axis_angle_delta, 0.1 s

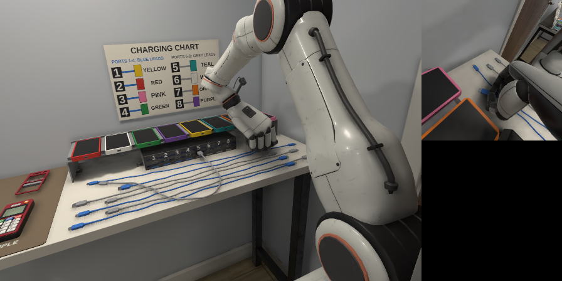R 596 -187 1, 21 -25 -95, -92 -37 -11, 0, tips 25 58 155, 26 76 156, 9 62 101, -14 58 89, -31 57 81. Base. Camera -71 268 343, 87 -34 -36, -39 -92 -7

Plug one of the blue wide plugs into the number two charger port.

position: 0.0 0.0 1.4; rotation: -0.14 -0.95 0.26 0.2; thumb: 0.1 0.7 -0.4; index: 0.1 -0.5 -0.2; middle: 0.0 0.0 -0.4; ring: 0.0 0.1 -0.4; little: 0.1 0.0 -0.2
base: 0.0 0.0 0.0
